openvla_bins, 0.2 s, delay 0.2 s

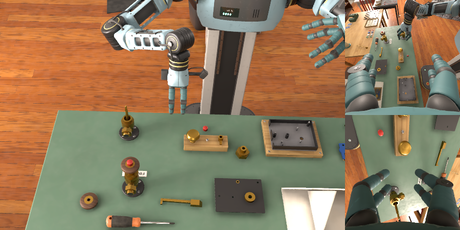R 15 -34 1329, -3 85 53, 0 53 -85, 50, tips 19 -33 131, 19 33 131, -19 33 131, -19 -33 131. L 385 -193 1126, -81 37 45, 9 -69 72, 112, tips 19 66 131, 19 -66 131, -19 -66 131, -19 66 131. Base. Camera 1159, 1 -64 -77

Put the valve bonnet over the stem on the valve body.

152 137 126 138 71 84 113 128 128 128 128 128 128 128 128 128 128 128 128 128 128 128 128 128 128 255 128 128 128 128 128 128 128 128 128 128 128 128 128 128 128
